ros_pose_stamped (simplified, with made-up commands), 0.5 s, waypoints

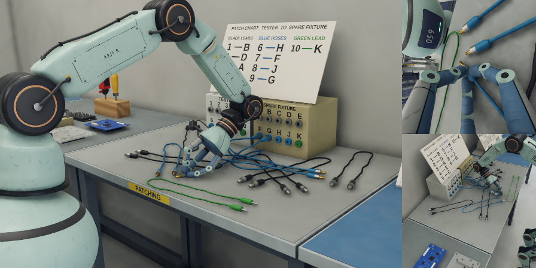R 371 -27 13, -76 20 -62, 60 -16 -78, 8, tips 0 -13 146, 11 3 144, -12 3 144. Base. Camera -370 -846 415, 67 69 -26, 71 -70 -4
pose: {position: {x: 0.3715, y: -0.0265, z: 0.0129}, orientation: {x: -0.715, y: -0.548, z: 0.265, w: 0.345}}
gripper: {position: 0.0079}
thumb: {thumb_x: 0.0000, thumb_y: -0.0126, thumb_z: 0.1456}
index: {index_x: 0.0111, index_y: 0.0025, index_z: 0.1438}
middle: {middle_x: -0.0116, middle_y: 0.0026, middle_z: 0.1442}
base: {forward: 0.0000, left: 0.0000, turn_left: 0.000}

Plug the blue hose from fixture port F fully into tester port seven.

pose: {position: {x: 0.3735, y: -0.0273, z: 0.0519}, orientation: {x: -0.715, y: -0.548, z: 0.265, w: 0.345}}
gripper: {position: 0.0000}
thumb: {thumb_x: 0.0000, thumb_y: -0.0125, thumb_z: 0.1452}
index: {index_x: -0.0017, index_y: 0.0006, index_z: 0.1369}
middle: {middle_x: 0.0013, middle_y: 0.0015, middle_z: 0.1382}
base: {forward: 0.0001, left: 0.0000, turn_left: 0.000}
